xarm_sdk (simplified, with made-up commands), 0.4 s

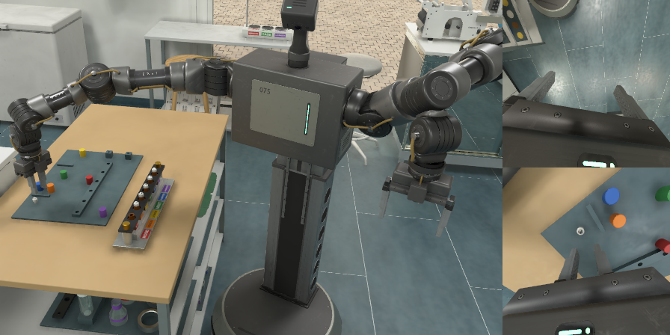R 461 -728 77, 0 1 -100, -100 -5 0, 29. L 436 436 386, 0 0 -100, 0 100 0, 110. Base. Camera 1307 474 990, -77 -37 -52, -46 89 4
right.set_servo_cartesian([461.0, -728.1, 77.4, 180.0, 0.6, -87.4])
right.set_gripper_position(221)
left.set_servo_cartesian([436.4, 436.1, 385.7, -180.0, 0.0, -180.0])
left.set_gripper_position(850)
base.move(0.0, 0.0, 0.0)

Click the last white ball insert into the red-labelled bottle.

right.set_servo_cartesian([468.7, -753.6, 63.9, 179.9, 0.0, -87.2])
left.set_servo_cartesian([435.9, 436.3, 384.8, -179.9, 0.0, -180.0])
base.move(-0.1, -0.1, 0.0)
